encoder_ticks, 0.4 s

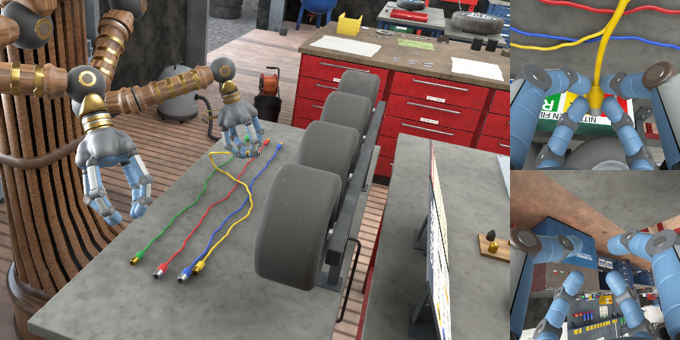R joints 95 93 -97 136 48 -74 45, 570 -556 262, 53 -34 -78, 85 16 50, 47, tips 0 -33 179, 33 0 179, 0 34 179, -33 0 179. L joints -82 57 87 124 -49 -91 -71, 628 78 140, 39 0 -92, -74 60 -31, 23, tips 0 21 174, 20 0 173, 2 -21 174, -22 2 174. Torso joints 323. Base. Camera 1043 -1259 829, -24 85 -47, 94 33 10
3132,3105,943,3591,2595,1206,2556,47,0,-33,179,33,0,179,0,34,179,-33,0,179,1119,2700,3041,3459,1486,1017,1237,23,0,21,174,20,0,173,2,-21,174,-22,2,174,323,0,0,2048

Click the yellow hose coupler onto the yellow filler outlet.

3133,3105,943,3592,2595,1206,2556,47,0,-34,178,34,0,179,0,33,179,-34,0,179,1216,2670,3017,3268,1488,1022,1240,8,0,13,169,4,4,164,-8,-5,164,-4,-9,163,322,0,0,2048
